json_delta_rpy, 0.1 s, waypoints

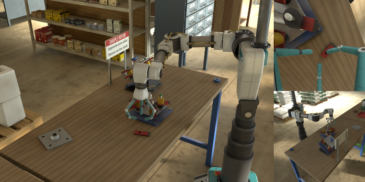R 553 111 59, 1 0 -100, -9 100 0, 50, tips 0 -31 172, 28 16 171, -27 16 171. Base. Camera 316 1476 988, 16 -86 -48, -98 -18 -1

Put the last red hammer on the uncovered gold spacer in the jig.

{"arm": {"position": {"x": -19.7, "y": 50.0, "z": -38.9}, "rotation": {"roll": -0.1, "pitch": 0.4, "yaw": -9.3}, "thumb": {"thumb_x": 0.0, "thumb_y": 0.0, "thumb_z": -0.1}, "index": {"index_x": 0.0, "index_y": -0.1, "index_z": 0.1}, "middle": {"middle_x": -0.1, "middle_y": 0.0, "middle_z": 0.1}}, "base": {"forward": 0.0, "left": 0.6, "turn_left": 0.0}}
